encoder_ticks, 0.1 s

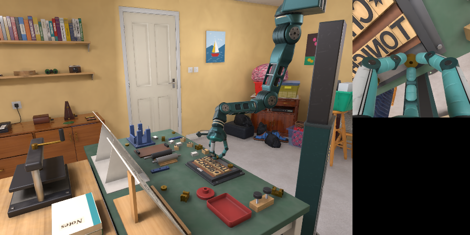R joints -55 9 81 28 -61 133, 274 356 37, -1 0 -100, 8 -100 0, 19, tips 0 -18 152, 16 9 152, -15 9 151. Torso joints 840. Base. Camera -231 1276 526, 62 -74 -26, -77 -64 -3
1424,2153,2966,2372,1357,3558,19,0,-18,152,16,9,152,-15,9,151,840,0,0,2048

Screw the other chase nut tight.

1401,2137,2987,2296,1414,3697,6,0,-19,152,15,9,152,-16,9,151,841,0,0,2048
